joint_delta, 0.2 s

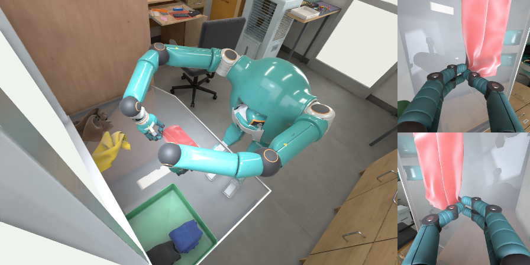R joints 114 64 -87 79 119 -96 43, 513 -224 864, -39 10 -91, 92 -6 -40, 0, tips 0 -7 145, 12 4 147, -12 3 146. L joints 115 24 -72 51 -71 104 -131, 526 -21 866, -41 -6 -91, -91 10 40, 0, tips 0 6 146, 12 -3 147, -12 -4 146. Torso joints 377. Base. Camera 814 228 1574, -50 -38 -78, -71 69 12

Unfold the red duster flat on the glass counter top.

R502499501496501496499501t500500496i500503497m500504498 L503497500491500503495500t500502496i500494497m500494499 B500500500
